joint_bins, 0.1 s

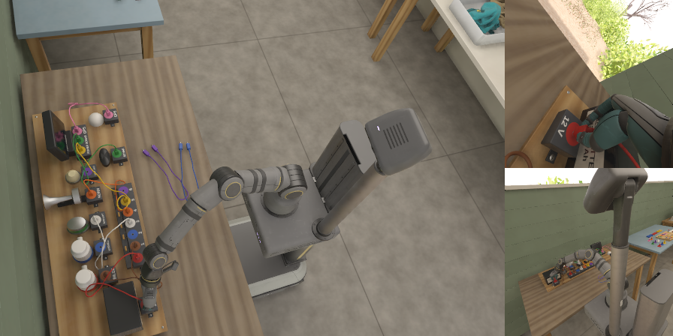R joints 6 62 36 66 -2 31 -71, 616 222 68, 20 -6 -98, 27 96 0, 3, tips 12 28 104, 14 50 106, 6 38 53. Torso joints 578. Base. Camera 609 500 1556, -30 -40 -87, -93 32 17

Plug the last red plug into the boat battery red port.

128 128 128 128 128 128 128 0 128 128 128 128 128 128 128 128 128 128 128 128 128
